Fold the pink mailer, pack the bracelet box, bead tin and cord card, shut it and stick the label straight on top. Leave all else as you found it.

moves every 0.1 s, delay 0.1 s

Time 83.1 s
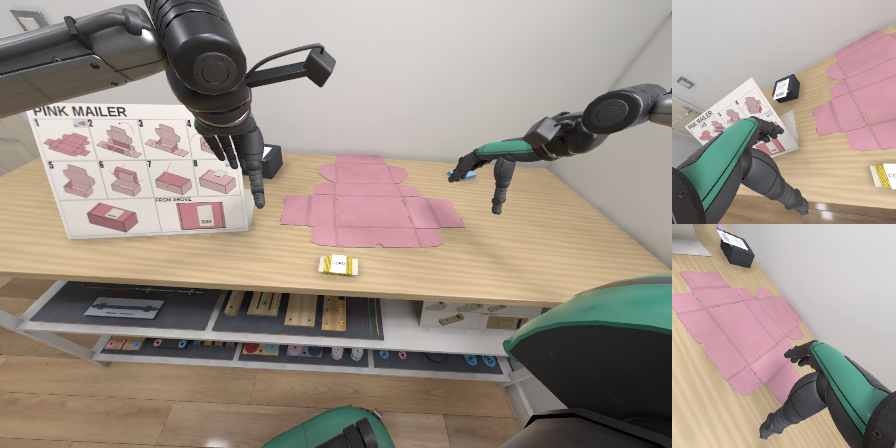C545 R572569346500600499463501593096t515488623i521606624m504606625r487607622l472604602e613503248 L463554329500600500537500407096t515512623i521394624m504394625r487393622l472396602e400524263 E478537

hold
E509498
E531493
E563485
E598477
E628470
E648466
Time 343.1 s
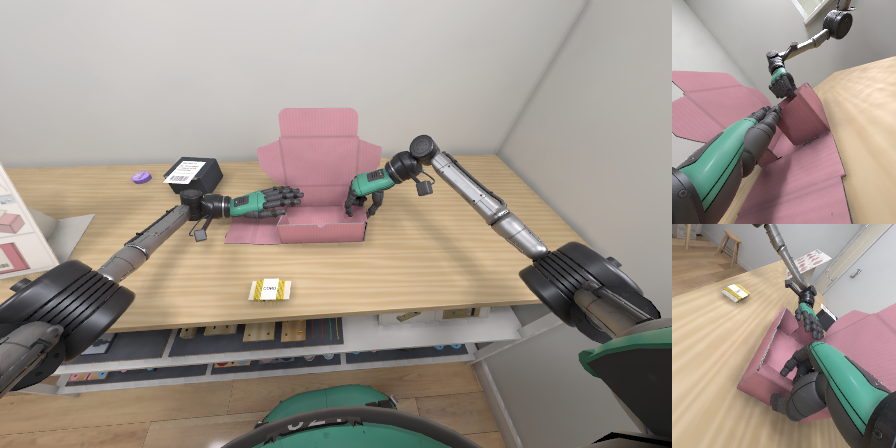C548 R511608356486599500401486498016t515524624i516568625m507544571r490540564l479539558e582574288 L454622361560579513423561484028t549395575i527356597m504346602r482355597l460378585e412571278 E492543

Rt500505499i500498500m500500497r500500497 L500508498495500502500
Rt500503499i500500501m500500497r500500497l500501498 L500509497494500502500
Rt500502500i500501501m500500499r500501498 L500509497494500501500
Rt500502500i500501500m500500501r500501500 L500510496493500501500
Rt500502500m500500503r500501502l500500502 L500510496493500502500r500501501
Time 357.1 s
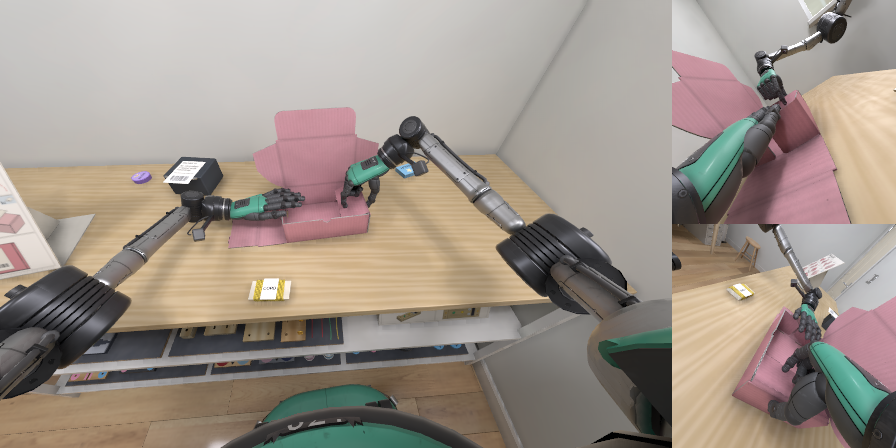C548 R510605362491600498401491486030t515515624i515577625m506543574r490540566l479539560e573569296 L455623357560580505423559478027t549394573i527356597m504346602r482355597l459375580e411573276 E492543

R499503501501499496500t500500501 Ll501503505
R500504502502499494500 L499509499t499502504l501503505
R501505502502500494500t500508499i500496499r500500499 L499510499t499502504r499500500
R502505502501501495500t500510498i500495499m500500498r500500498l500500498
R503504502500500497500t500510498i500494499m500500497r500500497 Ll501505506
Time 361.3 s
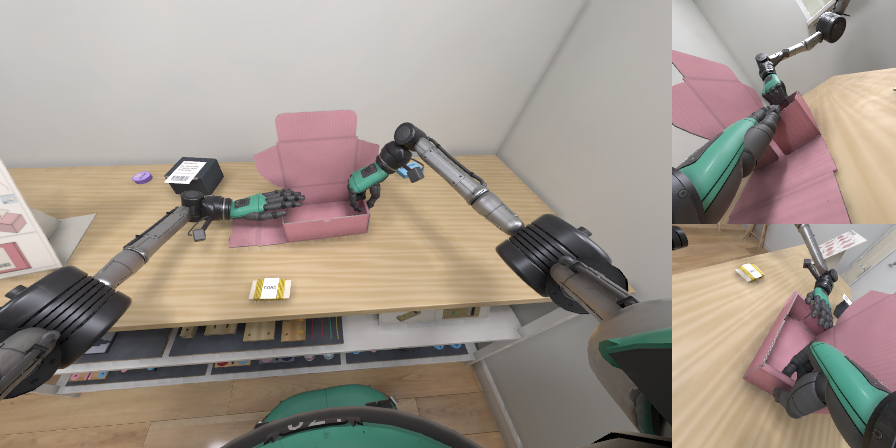C548 R514611364504600502401505486000t515534622i517552621m507545562r490543557l478542551e573569297 L455622358560580507423560480028t549395574i527356597m504346602r482356598l460376584e411573277 E492543

Ll500507507
Ll500508507
R500517501498500500500t503522492i503487494m500500501r499500499 L499511500
R501518501497500501500t502518494i502490496 Ll500508507
R501519501497500502500t502515495i500493497
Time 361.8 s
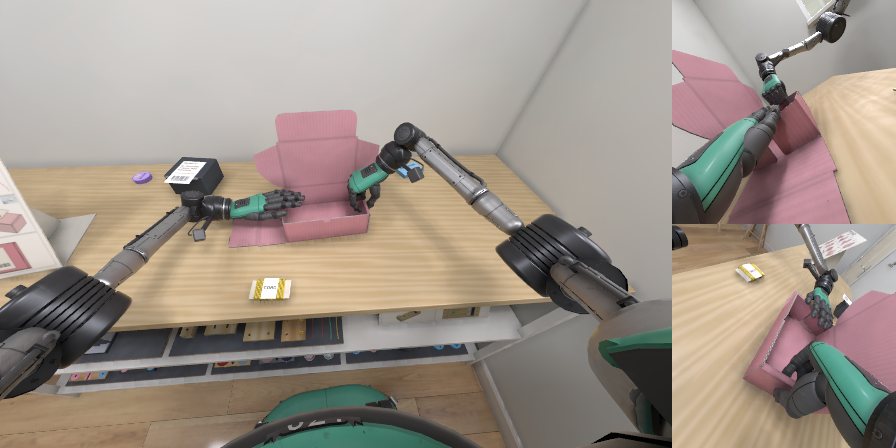C548 R514611364504600502401504486000t515534622i519552622m507545561r490543557l478542551e573569297 L455622358560580506423560480028t549394574i527356597m504346602r482356598l461379586e411573277 E492543

R502519501496500503500t501514496i496495498 Ll499506506
R503520501t502513497i499497499 L500511501t503501501l499505506
R503521501t502512497i500498500 Lt502501502
Rt501512497i500499500
R504521501497501501500 Ll500506506
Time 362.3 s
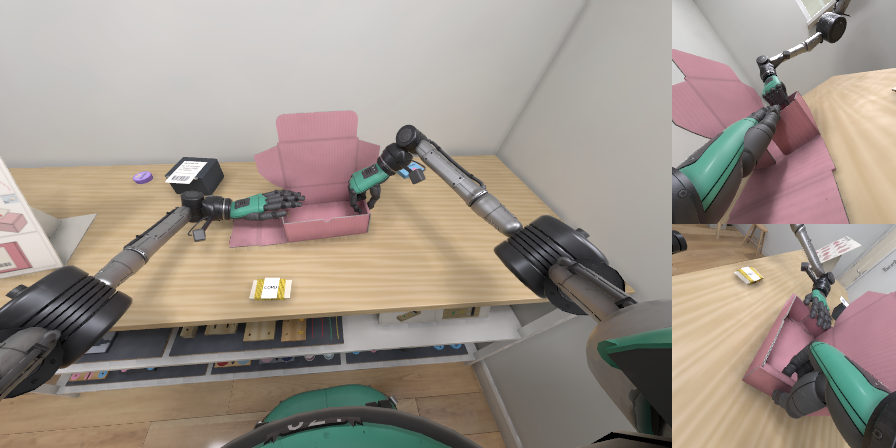C548 R514612364501600501401501486002t515530624i518551622m507545559r489543556l478542551e573569298 L455622358560580506423560480028t549394574i527356597m504346602r482356598l460378586e412573277 E492543

R504522501t501512497i500499500 Lt502502501
Ri500501500
Rt501512497 Lt503502501
R504522501 Lt502501502
hold
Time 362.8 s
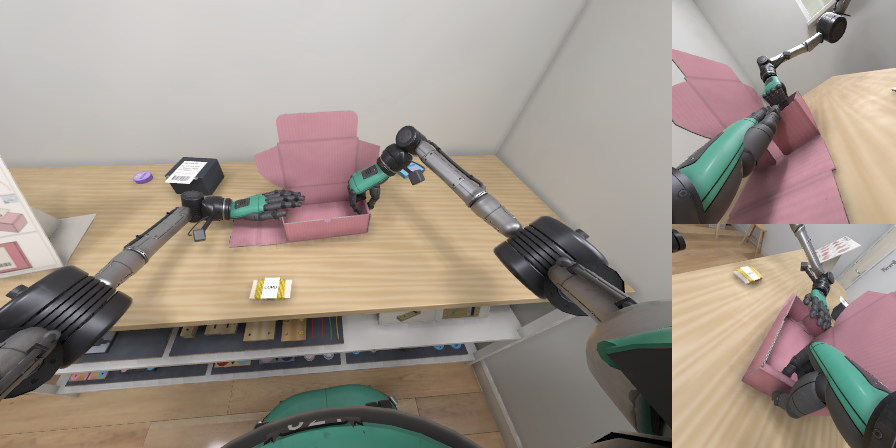C548 R514612364500600501401500487004t515529624i517551622m507545558r489543556l478542551e573570297 L455622358560580507423560480028t549395574i527356597m504346602r482356598l460379586e412573277 E492543

R505523501t501512497 Ll499505506
Lt502502501
R501503504499500500500 Ll499505505
Lt503502501l499505506
Rt501513497i500498500 Lt503501501
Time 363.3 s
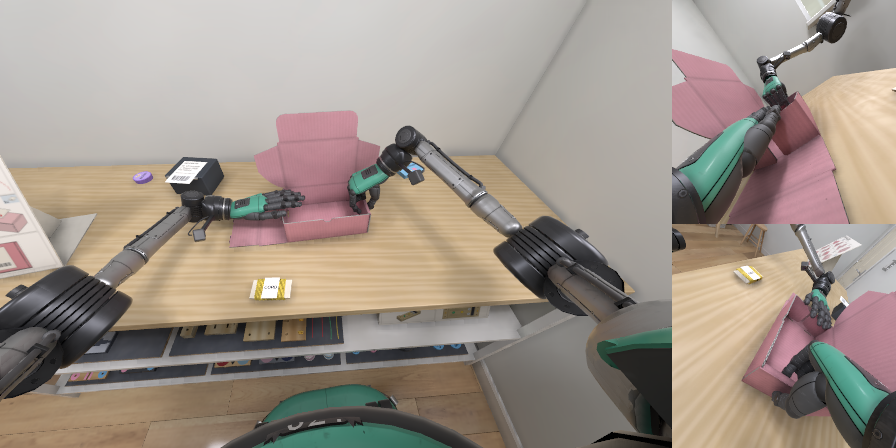C548 R514612364502600502401502486004t515530624i517552622m507545559r489543556l478542551e573569297 L455622358560579507423560480028t549394574i527356597m504346602r482356598l460377585e411573277 E492543

Lt503501502
Rt500511497 Lt500501502l499506507
Lt500501501l499507507
Lt501502501
R499506502 Lt500501501
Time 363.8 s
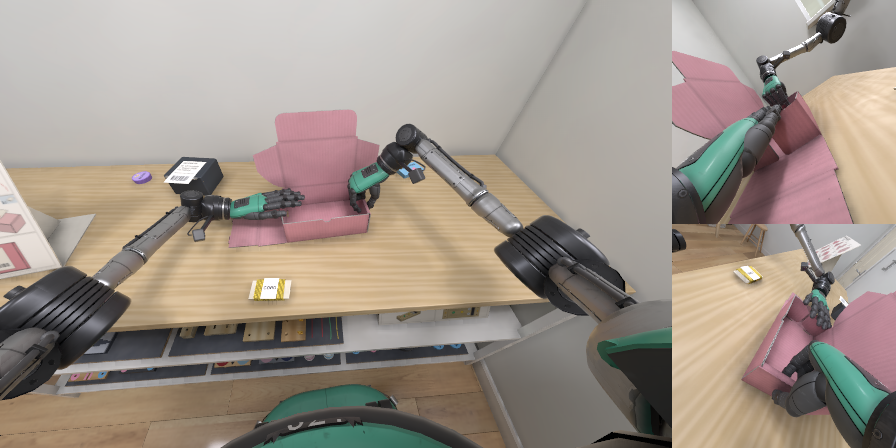C548 R513611364501600502401501486003t515531624i517552623m507546560r489543556l478542551e573569297 L455622358560579507423560480028t550395575i527356597m504346602r482356598l460375583e411573276 E492543

R500511502498501501500 Ll498508508
R501515501497501502500 L500512499t499500501l498507507
R501517501 Ll497507507
R502519501t501512497 Ll497506505
R502520501 L500512500l498506505
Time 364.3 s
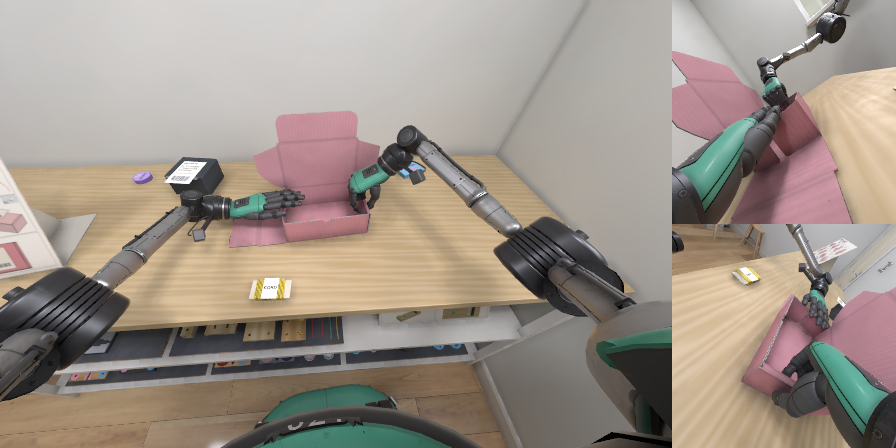C548 R513612365499600501401499487003t515530624i517551622m507545559r489543556l478542551e573570297 L455622358560579508423561481029t548395575i527356597m504346602r482356598l460377586e411573277 E492543

R502521501 Lt500499499l498506505
R502522501 Ll499506504
Lt501499499l499505504
R503521501 Lt505501500l499504503
R503521501 Lt507503501l499505503
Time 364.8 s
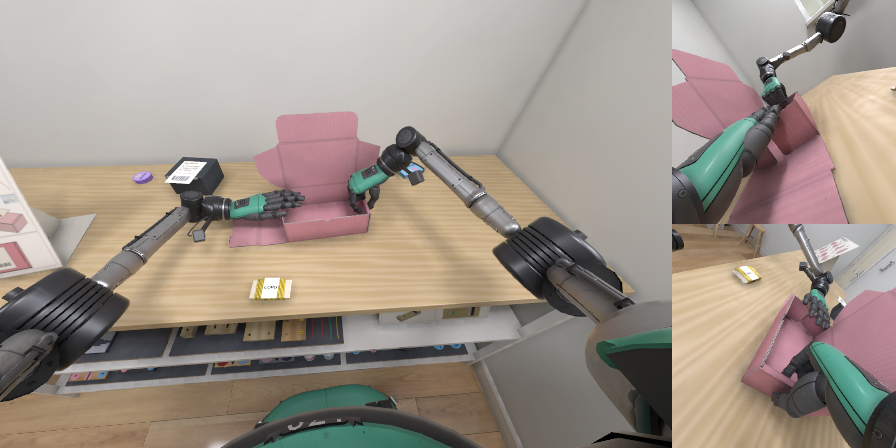C548 R513612365499600502401500487004t515528625i517550622m507545558r489543556l478542551e573570297 L455622358560580507423560480027t548393574i527356597m504346602r482356598l459379586e411573277 E492543

R503522501 L500510502t504502501l500506504
Lt504502501l500505503
L501510502t507503502l499502502
L501510502t508504502l499502503
L501511502l499501502
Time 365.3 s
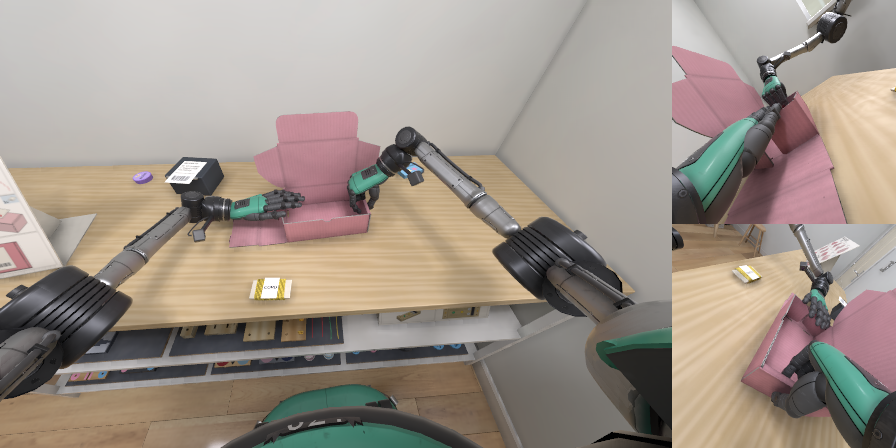C548 R513613365499600502401500487004t515528625i517550622m507545558r489543556l478542551e573570297 L455623358560580506423560479027t552394573i527356597m504346602r482356598l460380585e412573277 E492543

Lt505504503l499503504
Lt506505503l499504505
Lt507505504l499504505
R504520501t502523492i501492496m499500506r500500501l501499500 Lt506504504
R505518501t504534486i504483490 Lt507505504l499505506
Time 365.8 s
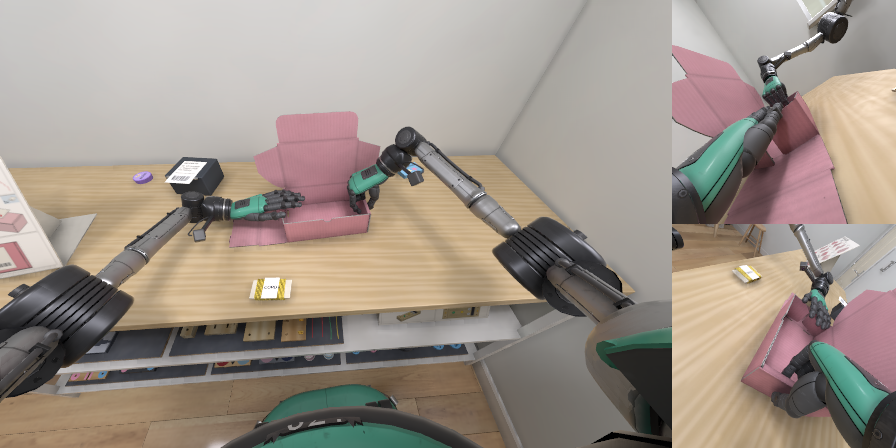C548 R513613365500600502401500487004t515528625i517550622m507545558r489543556l478542551e573570297 L455623358561579506423560479029t555395573i527356597m504346602r482356598l460378584e412573278 E492543

R507516501t504534486i504483491 Lt505505504l499506507
R507514502t504534486m500500505r500500499 Ll498505506
R507514502m500500504l500501500
R507514502 Lt505504504l498504505
Ri503484490 Lt504504504
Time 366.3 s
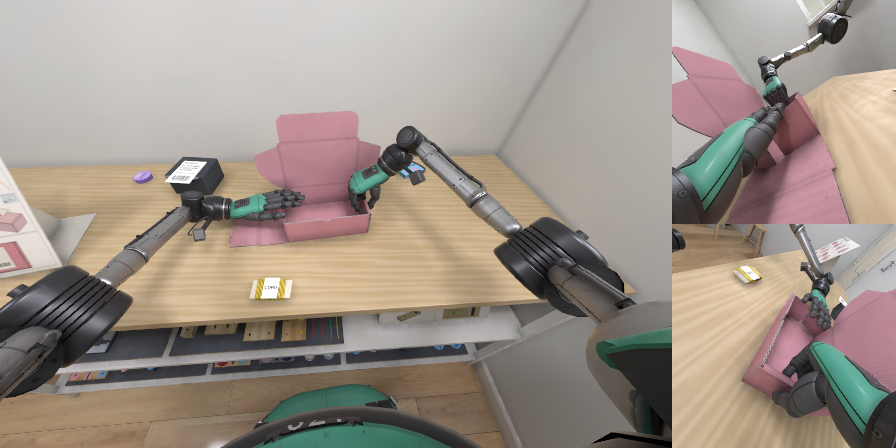C548 R514612364500600502401500487002t515530624i518548622m507545559r490543556l478541551e573570297 L455622358561579506423561479030t556396574i527356597m504346602r482356598l461377585e412573277 E492543

L501512500t502503504l498505505
L501512500t504504503l497504505
Lt504504503
L501511501t504504503l497505505
Lt503503504l498507507
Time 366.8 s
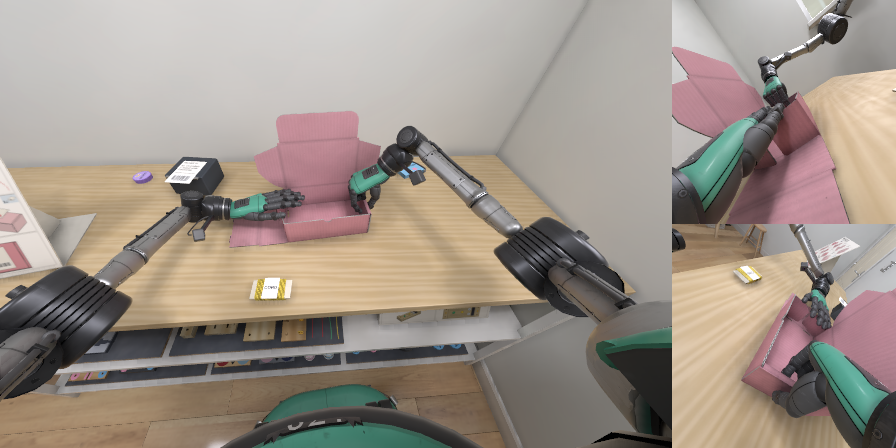C548 R514612364500600502401500486002t515530624i518548621m507546559r490543556l478542551e573570297 L455622358561579506423561479030t555397574i527356597m504346602r482356598l460375583e412573277 E492543

R506514501 Lt503503504
R505514501 Lt501503503
Lt502503503
R504513501 Lt502503503
Lt504504503
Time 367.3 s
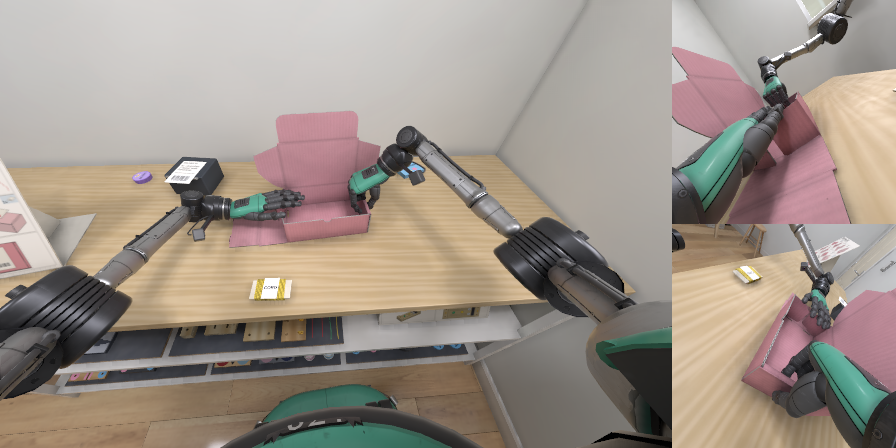C548 R513612364500600502401500487002t515530624i518548621m507546559r490543556l478542551e573570297 L455622358561579506423560479030t555396574i527356597m504346602r482356598l460378586e412573277 E492543

Lt503503503
hold
Lt498501503l498504504
R501502503500500500500 Lt501502503
R502504503499500501500t503527490i501489494 Lt500502503
R503506502497500503500t503522492i501492496 Lt499501503
R504506500496501503500t502519494i499495497
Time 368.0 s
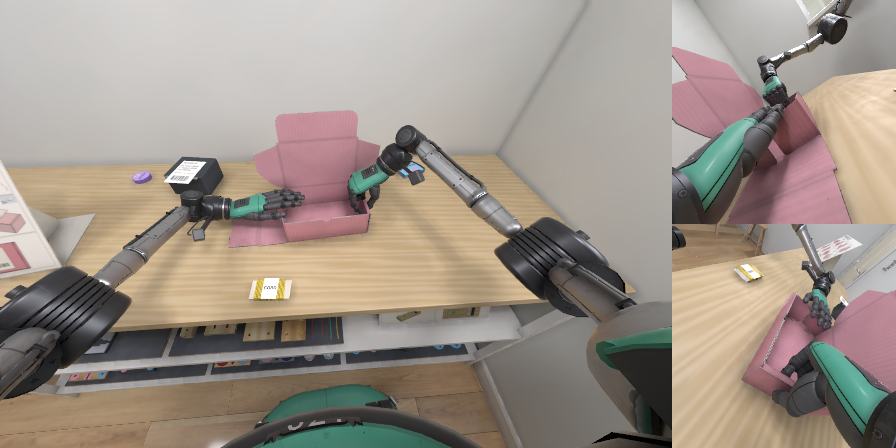C548 R513612364500600502401501486002t515531624i520549622m507546560r490543556l478542551e573570296 L455622358561579506423560479030t554396574i527356597m504346602r482356598l460377585e411573276 E492543

R505503501496501502500t502517495i496497498 Ll498504504
R505501501t502515496i498497499 Lt498501503
R504499501498500502500t503513496i499497499
R504498502t503511497i500497499 Lt496501503
Rt502509498
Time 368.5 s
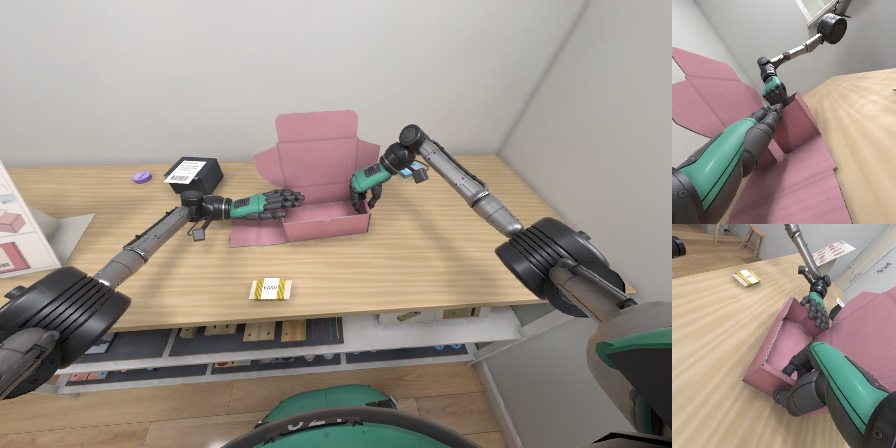C548 R514611364497600499401497487002t514532624i517552623m506547562r490543556l478542551e574570296 L455622358560579506423560480029t553395574i527356597m504346602r482356598l460377585e411573276 E492543

Rt502509498i501492497
Rt501508498 Lt497501503
Lt497501503l498505505
Rt501511497i502488495m500499501
Rt502521492i504478489r500500501l501499501
Rt504528488i506473484 Lt497501503l498505506
R500502502500500499500i506473484r500501500l501500500 Lt498501503
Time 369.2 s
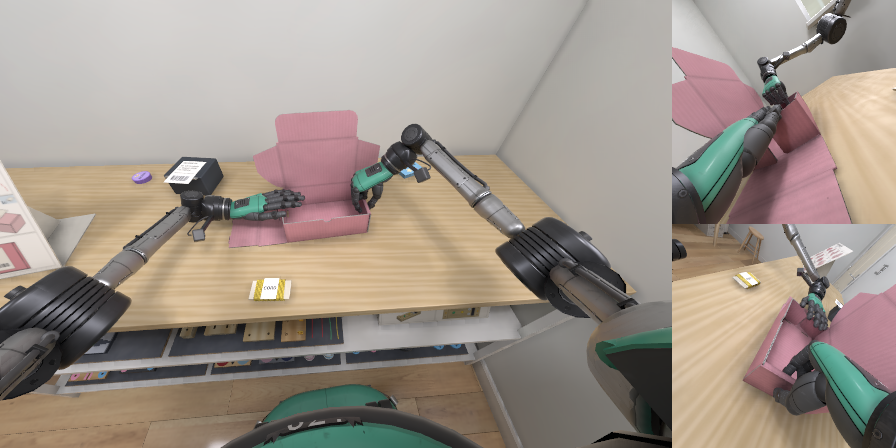C548 R515611364496600499401496487000t515534624i517553624m506545563r490543557l478542552e574570296 L455622358560579506423560480029t551395574i527356597m504346602r482356598l460377585e411573276 E492543

R500503502500500498500t503528488i505472484r500500499l500500499 Ll498505506
R500504502500500497500 Lt498501503
R500506502501501496500r500500499
R499507502501501495500i506472483m500500501 Ll498507507
R500509502500500496500 Ll498507508
